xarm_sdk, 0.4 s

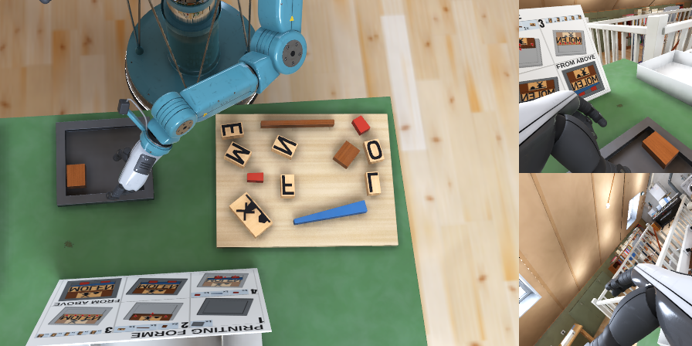R 550 -9 529, 63 77 1, 77 -63 1, 96, tips 15 -12 123, 21 106 124, 4 106 125. L 625 146 88, 11 -55 -83, -95 -29 7, 44, tips 15 -6 124, 15 -88 126, 6 -44 74. Base. Camera 906 518 1492, -29 -7 -96, -42 91 6
right.set_servo_cartesian([550.4, -9.3, 529.3, 41.5, -89.2, -170.9])
right.set_gripper_position(850)
right.move_thumb(15.0, -12.0, 123.1)
right.move_index(21.2, 105.6, 124.2)
right.move_middle(4.1, 106.3, 125.3)
left.set_servo_cartesian([625.1, 145.5, 88.4, 175.5, -33.6, -70.3])
left.set_gripper_position(392)
left.move_thumb(15.0, -6.2, 124.3)
left.move_index(15.1, -87.6, 125.5)
left.move_middle(6.4, -43.5, 73.9)
base.move(0.0, 0.0, 0.0)

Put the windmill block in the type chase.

right.set_servo_cartesian([550.2, -9.1, 529.2, 41.4, -89.2, -170.8])
left.set_servo_cartesian([598.8, 260.2, 98.6, 184.0, -28.3, -89.4])
left.set_gripper_position(396)
left.move_thumb(14.9, -6.5, 124.3)
left.move_index(15.1, -87.7, 125.5)
left.move_middle(6.4, -43.7, 73.8)
base.move(-0.1, 0.1, 0.0)
